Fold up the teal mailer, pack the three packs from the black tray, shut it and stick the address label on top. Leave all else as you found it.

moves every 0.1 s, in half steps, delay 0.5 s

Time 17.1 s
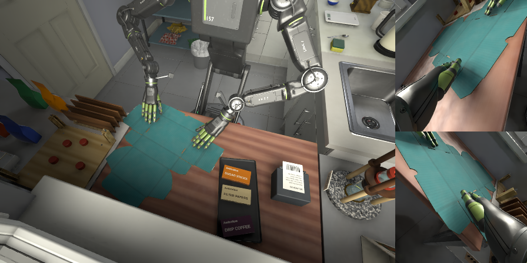C556 R440699422500600499495499400031t556604574i526644597m503656599r482645598l461621588e407617507 L513698377499600499582502557030t555396574i526357598m504344599r482355598l461379588e607625392

R504504507504498500500 L521502548503490498500i500501502m501507508
L523502547503490498500
Rm504493507 L524502544502490496500
Rl500499500 L527502542502492496500m501508508
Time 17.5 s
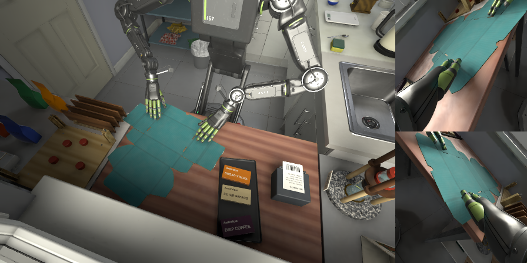C556 R442699428500600498508498400030t556604574i526644597m503654600r482645598l461621588e406613511 L516698387499600499577502563031t555396574i527355594m504345599r482355597l461379588e610628397

Rm504494507 L521502529503494498500m501508508
Rm503495506 Lm501508508
R502504503m503494507l499504495
Rm503493508 Lm500508508
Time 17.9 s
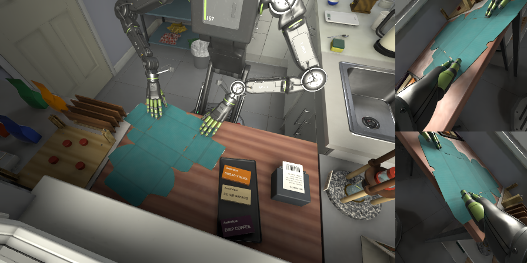C556 R443699428500600498508498400030t556604574i526644597m503654600r482645598l461621588e406613511 L520698396499600499573502569030t555396574i527356596m504345600r482355598l460379588e613632402

hold
R501486502m503492509 L504486500502500496500m500508509e496490486
R498464497 L501462494
R491446479505504504500 L490444478m499506507
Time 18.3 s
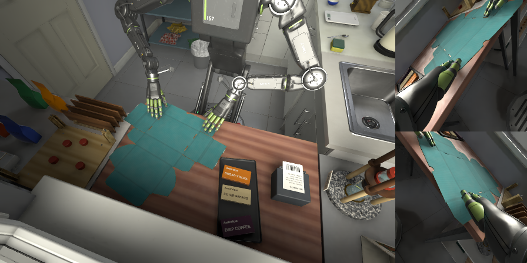C556 R443699429500600498508498400030t556604574i526644597m504654600r482645598l461619590e406613511 L522698400498600499571502571030t555396574i527356596m505346601r482355598l460379588e615633404

R484436460504510507500m498503497 L476438459502498499500m499497497
R475450440506518510500m497506494 L463452436503496498500m499494494
R468472421509526513500m498506494 L451474417503496498500m500494494
R465484408508532516500m499503496 L447486406503496498500m500496496e444484458
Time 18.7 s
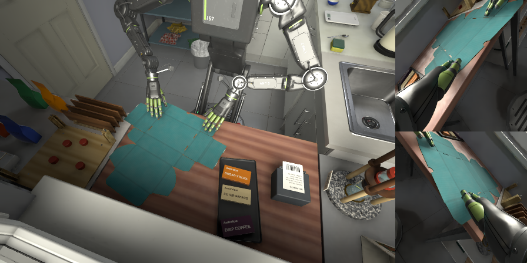C556 R442696428500600499508499400027t556604574i526644597m507648608r482645598l461621588e405611511 L522694399499600499571501571027t555396574i527356596m505353608r482355598l460379588e614631402

R465486408509532518500 L445488404503496498500e440482458
R463484410507532519500 L445486404501496497500e438484464
R464484411507532519500m500499500e529530401 L447486406501496497500e436484470
R464486411507532519500m500499500e534520397 L448488408502496499500e433484474
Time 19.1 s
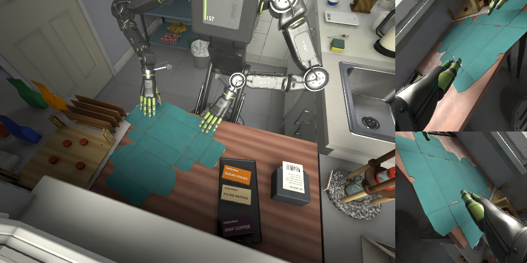C556 R437686416493600504495504400029t556604574i526644597m505652604r482645598l461621588e404613502 L515685387501600501569498572029t555396574i527356596m504348604r482355598l460379588e608628395

R464486411506532517500m500504495e540514396 L447488406502496499500e430482476
R469488422505528516500 L448488408502496499500e424482478
R474488438504522514500 L448486408501496497500e418480484
R483492463504514509500 L455488422499496498500e425482491
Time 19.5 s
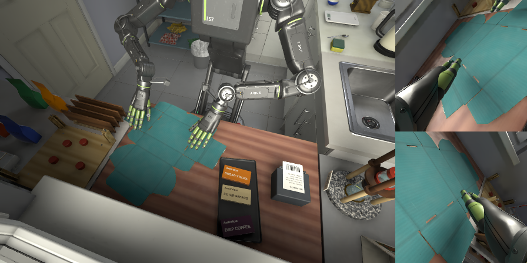C556 R428683396483597514470509405028t556604574i526644597m505650607r482645598l461621588e410623482 L502682365504600504567495574030t555396574i527356596m504346602r482355598l460379587e594624386

R494494487 L464490440500496500500e436484496
Rm500499500 L482494464e458490498
L495496489
Rm500503495
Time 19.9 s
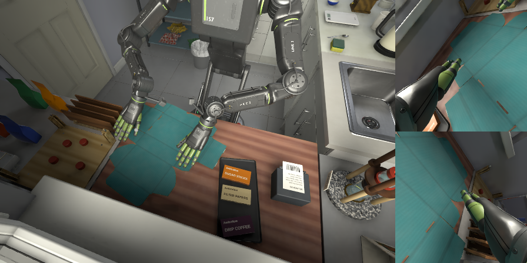C556 R421681379476594524450509414028t556604574i526644597m505651606r482645598l461621588e418624462 L490680345505600507565491575030t555396574i527356596m504346602r482355598l460379587e577619382

hold
hold
hold
hold
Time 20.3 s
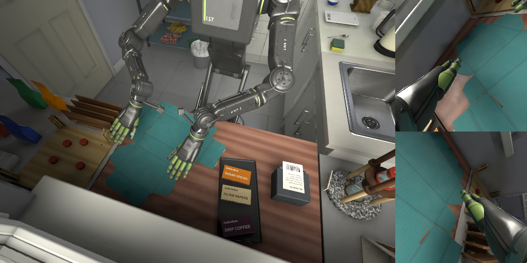C556 R420681378475594525448509415027t556604574i527644597m505648609r482645598l461621588e419624460 L485679336505600508564491576030t555396574i527356596m504346602r482355598l460378587e568617381

Rm500499500l500499500
Rm500503496 L504496502l500500499
hold
Rl499504495
Ll500499499
Lt501500500i499501501m500498497l499497497
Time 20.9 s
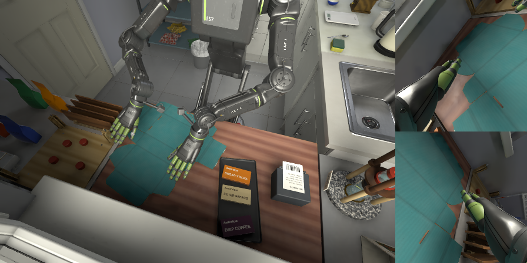C556 R420681378475594525448509415028t556604574i527644597m505650606r482645598l461621588e419624460 L485679336505600507564491577030t555396574i527356596m504346602r482355598l460378587e569617381

Lt514512507i497507508m500511510r500504503l500498497
Lt523538524i493516516m499555524r501530519l500509507
Lt509567540i491525520m500595501r504580514l507548517
Lt470587543i492525517m502591459r507595475l516576494
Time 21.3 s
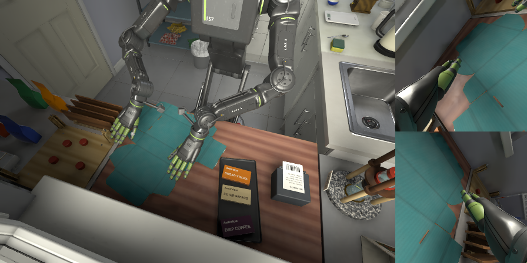C556 R420681378475594525448509415028t556604574i527644597m505650607r482645598l461619590e419624460 L485679336505600507564491577030t555396574i527356596m504346602r482355598l461380589e569617381

Lt441579526i495522512m503549449r506566448l516564465
Lt453545509i498513506l518528458
Lt477524498l506503477
Lt489510497m500500497l501501493
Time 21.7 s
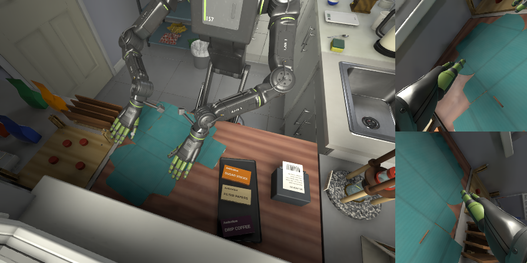C556 R420681378475594525448509415028t556604574i527644597m505650606r482645598l461620588e419624460 L485679336505600507564491577028t575419589i521367608m503385627r483376613l461386594e569617381

Rt501500500i500500499 Lt493505498l501500498
Rt514488507i498494506m499493506r500496504 Ll500500498
Rt522462524i493482516m499446520r501470519l501490508
Rt508433541i491472522m500406498r505420514l508451516
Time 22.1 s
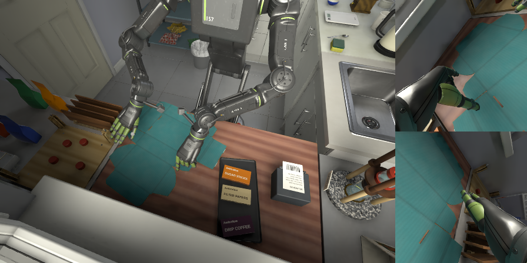C556 R420681378475594525448509415028t556604574i527644597m505650606r482645598l461621588e419624460 L485679336505600507564491577066t522507625i515394624m506457576r490460567l478461563e569617381

Rt470414543i492473518m502413461r507405474l516423493
Rt441421526i496479511m503453448r506435448l515436463
Rt450451508i498489505l517473458
Rt473476497
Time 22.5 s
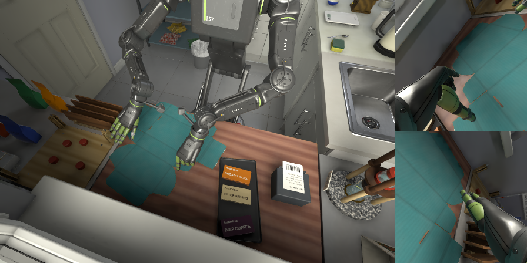C556 R420681378475594525448509415030t564597579i525640601m504643613r482641601l461620589e419624460 L485679336505600507564491577071t515512623i515394624m506456575r490460566l478461560e569617381

Rt490491497m500500497l500500494
R501502502l501500498 L501502502
R503518501r500500499 L499518503
R503534501 L498532504
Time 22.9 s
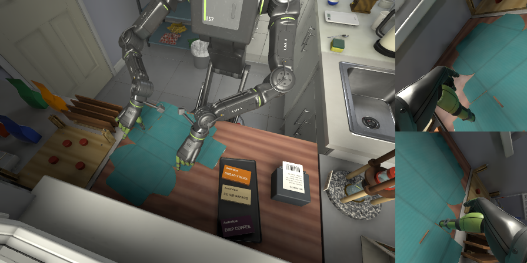C556 R420681378475594525448509415064t525496626i516607623m506544577r490541570l478539567e419624460 L485679336505600507564491577072t515512623i515394624m506456575r490460566l478461560e569617381

R504538502 L498538504
R504534502 L499536503
R504524502 L500524504
R506516501 L500514504
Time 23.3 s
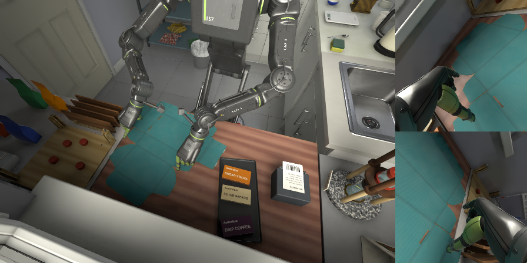C556 R420683378475594525448509415072t515488623i515606624m506544574r490541567l479539561e420625460 L485681336505600507564491577072t515512623i515394624m506456575r490460566l478461560e568618381

R506510501 L499512506
R506508501 L500510507
R503504501 L500504504
hold
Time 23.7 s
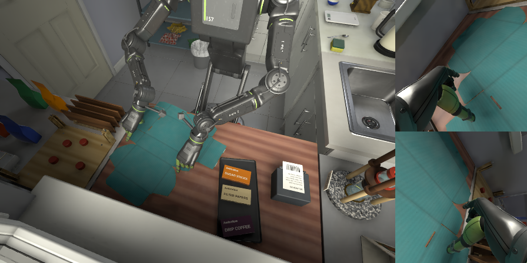C556 R421690378475593525448509415072t515487623i515606624m506544574r490541566l479539560e422628460 L484688337505600507564491577072t515512623i515394624m506456575r490460566l478461560e566621384

hold
hold
hold
Li501501501
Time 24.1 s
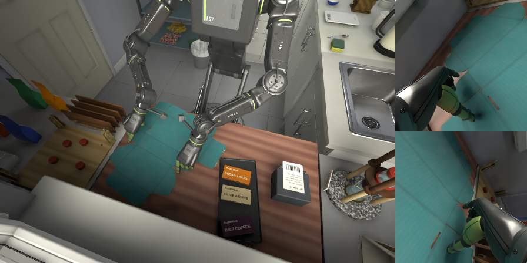C556 R421692378475594525448509415072t515487623i515606624m506544574r490541566l479539560e423629459 L484691337505600507564491577072t515512623i515394623m506456575r490460566l478461560e565622384

hold
Ri502500500
hold
Li501502501
R502500503
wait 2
Ri502502499
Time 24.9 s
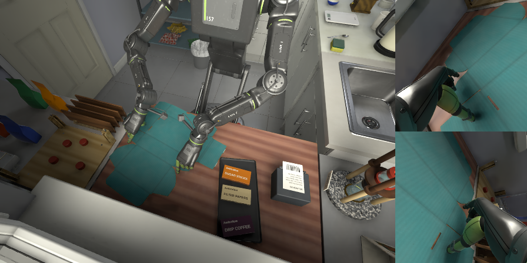C556 R421692378475594525448508415072t515487623i515605624m506544574r490541566l479539560e423629459 L484691337505600507564492577072t515512623i515394623m506456575r490460566l478461560e565622384

hold
Ri502503499
Li502502501
hold
hold
hold
Ri501503499
hold
Li500501500
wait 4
Li500498499
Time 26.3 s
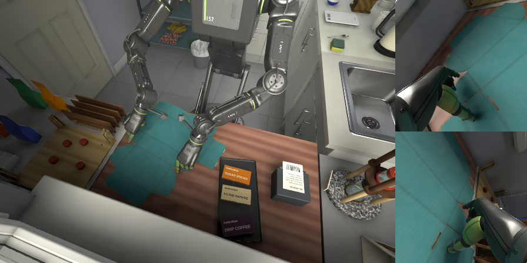C556 R421692378475594525448508415072t515487623i515606624m506544574r490541566l479539560e423629459 L484691337505600507564492577071t515512623i516395624m506456574r490460566l478461560e565622384

Li500497499
hold
Li500497499
Li500497499
hold
L503500501
hold
R507498500i502501499 L499498506
R518496498 L491494515
R529494500502498499500i501501499 L490492525500498500500
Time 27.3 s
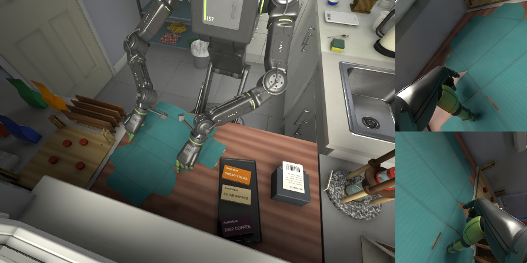C556 R421692378475594525448508415072t515487623i515606624m506544574r490541566l479539560e423629459 L484691337505600507564492577072t515512623i515394623m506456574r490460566l478461560e565622384

R531496511500492500500 L505494530500496500500
R530496521500486500500 L520496530500492500500i500501500
R530498524500486500500i501504498 L525496531500492500500
R532498520502486499500 L525496531500492500500i500501500e528502499
R532498517502486499500i501506497 L526498529500492500500
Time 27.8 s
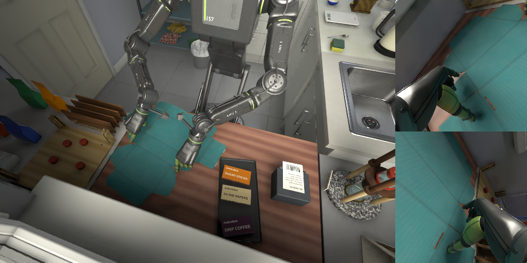C556 R425692378475594525449509415071t515487623i516604624m506544574r490541566l479539560e424629459 L482690341505600507563492577072t515512623i515393623m506456574r490460566l478461560e565623385

R532500513500490500500 L525500527502492499500
R532500505500494500500i500506497 L527500528502492499500
R531498499500496500500e505500490 L526498529500492500500
L528498525500492500500
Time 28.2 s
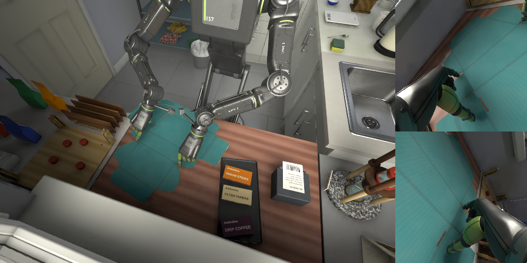C556 R432692382472594522458509410072t515487623i516605624m506544574r490541566l479539560e422630463 L487690347504600507558492581071t515512623i515394623m506456574r490460566l478461560e572624385

L530498521502494499500
R501498502 L534498512502496499500i500501501
L530500507500498500500
L517500504
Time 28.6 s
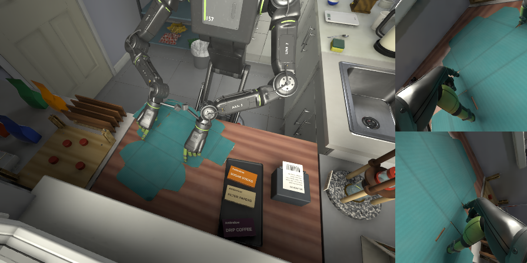C556 R437692383471594520462508408073t515487623i515607623m506544574r490541566l479539560e423631463 L492690352504600507553492584072t515512623i515394623m506456574r490460566l478461560e578626386

hold
L501498502
Ri502505497
R501490502500498500500t500515502i501501500 L501490502t500485501i499510502
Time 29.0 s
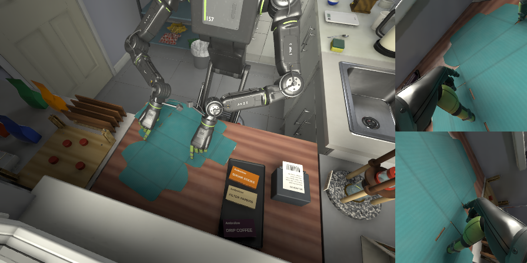C556 R438692383471594520462508408073t515487623i515607623m506544574r490541566l479539560e423631462 L498690355504600507550492586072t515512623i515393623m506456574r490460566l478461560e584627387

R503468501499496498500t500517500i501499501 L501470502500502500500t500484499i499512502
R504452500498492497500t500515497i500498501 L500456504500508500500t500485496i500513501
R509452499496480493500t499511490 L503458508498522501500t500489490i500512493
R512460497494470490500t500512484i499499500 L503468512498532504500t501489485i500511488
R512468497492466488500t501510491i499495502 L501476513498536504500t500495491i501511484e523474488
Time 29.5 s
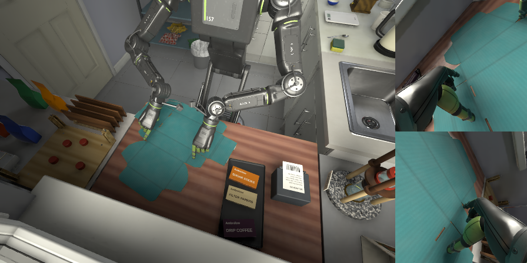C556 R438691383471594520462508408070t515491624i516608623m506544574r490541566l479539560e423630462 L499689355504600507550492586066t515508624i515397624m506456574r490460566l478461560e585627387

R512474497492466488500t502510500i500480504m500500498r500500498l500501498 L501482513499536503500t500496493i500503493
R512476497491466489500t501501497i500493501m500499500r500499500l500500499 L503484512499536503500i501503494
R514476496491466489500i500491496m500500501r500500501 L501486513498536504500t500496499i500501501m500500499r500499499
R512478497491466487500i500496493m500500501r500500501 L503486512498534504500t500499499i500501498m501500500
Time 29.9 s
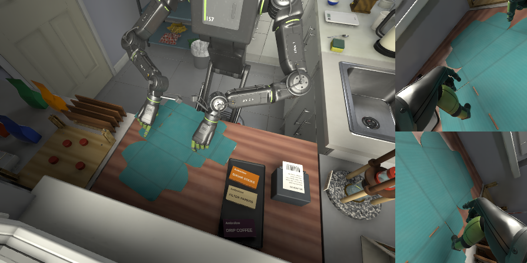C556 R439682382474596513476507403047t514512614i516605624m506544574r490541566l479539560e418627465 L499681357504600506563493578037t516488614i515416619m506456574r490460566l478461560e589623385

R512476497491466487500i500490486 L503484512499534506500t500498499i500502499m500500499
R512476497492468488500t500504499i501487492 L503484512498536504500t501495499i501506498m500500497r500500497l501500498
R514478496492468488500t501512497i501484501m500500497r500500497l500501498 L501486513499536503500t500501500i500500499m499500500r500500501l501500500
R512480497492466488500t500499500i500500497m500501500r500500501l500501500 L503488512499536503500m500500501r500500501
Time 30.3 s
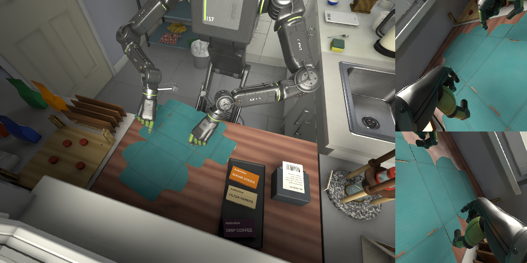C556 R443677380481598500505501400034t516517608i515589624m506543574r490540566l479539559e413623471 L499678360503600503583496555029t516483608i516422610m506456574r490460566l478461560e593618383

R509480496492472491500i500504493m500500501r500500501l500500501 L505486511498536504500m500500502
R506488498494486494500i499507493 L504486514498536504500
R503496501t500499500i500502500e496490498 L501484513498534504500
Rt500499500i500499498e497492495 L503484512498534504500
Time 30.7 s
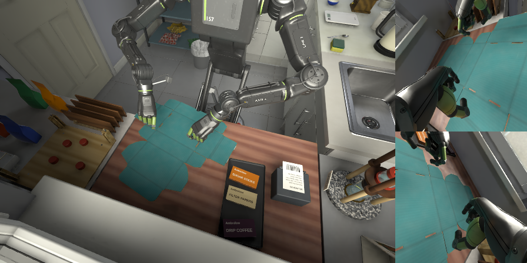C556 R445673378490599492527495404023t516521606i516575616m506544574r490540565l479539559e409618474 L499675362501600502594498534024t516480607i516426608m506456572r490460564l479461559e596614381

L504488509499530503500
Ri500499497 L502494506500518500500
hold
L501498502500500500500
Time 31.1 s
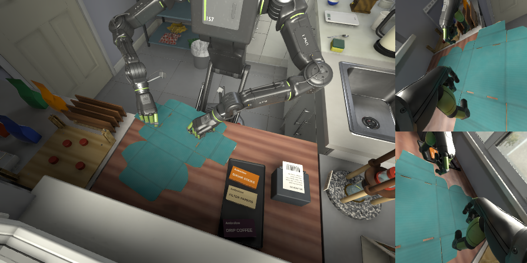C556 R447671378496599487539489409029t516517607i516579611m506544574r490540566l478539560e407615475 L500673364499600501600501508029t516484607i516423608m506456574r490460566l479461560e597611380

hold
B500501497
B500503484
B500507466
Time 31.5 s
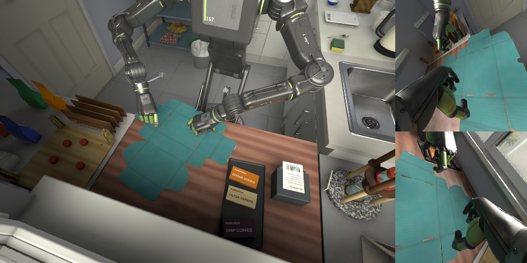C556 R447671377496599487539489408029t516516607i516578608m506544574r490540566l478539560e407614475 L500671366498600501600502493029t516484607i516423608m506456574r490460566l479461560e596610380

B501510453
B501510452
B500508462
B500504481
hold
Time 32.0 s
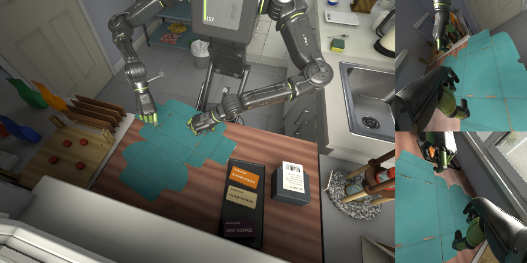C556 R444671380496599487536489407029t516516607i516578608m506544574r490540566l478539560e408614480 L497671366498600501599502490029t516484607i516423608m506456574r490460566l479461560e593610376

hold
hold
hold
hold
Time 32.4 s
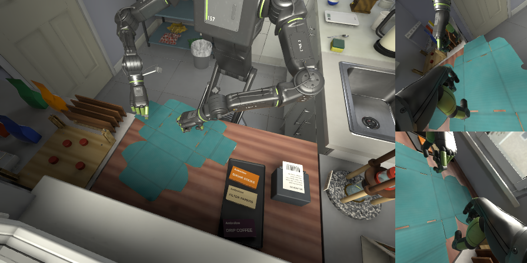C556 R435671390494599488524489403029t516516607i516578608m506544574r490540566l478539560e412614492 L486671369498600501597502478029t516484607i516423608m506456574r490460566l479461560e584610368

E501500
E512504
E532510
E547515
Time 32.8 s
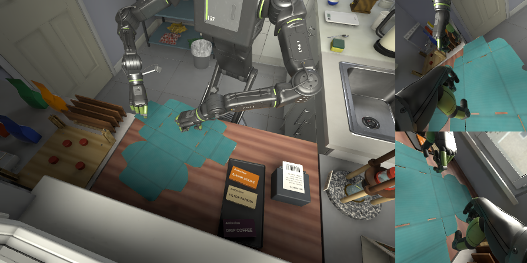C556 R435671390494599488524489403029t516516607i516578608m506544574r490540566l478539560e411614492 L486671370498600501597502478029t516484607i516423608m506456574r490460566l479461560e584610368

E544514
hold
hold
hold
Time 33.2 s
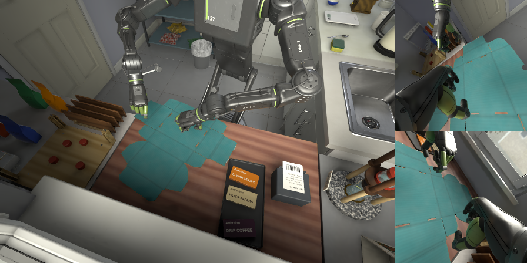C556 R435671390494599488524489403029t516516607i516578608m506544574r490540566l478539560e411614492 L486671369498600501597502478029t516484607i516423608m506456574r490460566l479461560e584610368

hold
hold
hold
hold
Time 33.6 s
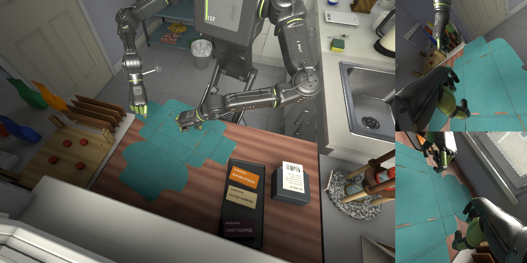C556 R435671390494599488524489403029t516516607i516578608m506544574r490540566l478539560e411614492 L486671369498600501597502478029t516484607i516423608m506456574r490460566l479461560e584610368

R497504495500486496500 L500510521500514500500
R492508486499472494500 L501524541500526500500
R489508481496468493500 L501542548500530500500
R489510481495468491500 L499556545498530501500
R488516484498468492500 L500560528498520501500
R488520484498468492500 L502554511
